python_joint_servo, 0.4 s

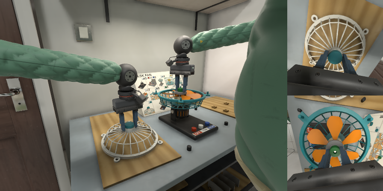R joints 88 43 -100 117 -97 80 -44, 665 -116 986, 0 1 -100, 87 49 1, 29. L joints 75 51 -100 125 68 -77 91, 573 176 874, 0 0 -100, -24 97 0, 44. Torso joints 760. Base. Camera 66 251 1139, 93 -26 -26, -28 -96 -3
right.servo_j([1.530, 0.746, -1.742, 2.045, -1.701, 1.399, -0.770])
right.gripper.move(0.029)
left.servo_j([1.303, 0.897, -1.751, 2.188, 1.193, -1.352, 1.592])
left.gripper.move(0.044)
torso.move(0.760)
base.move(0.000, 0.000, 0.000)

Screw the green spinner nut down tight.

right.servo_j([1.507, 0.742, -1.715, 2.037, -1.696, 1.426, 0.138])
right.gripper.move(0.017)
left.gripper.move(0.031)
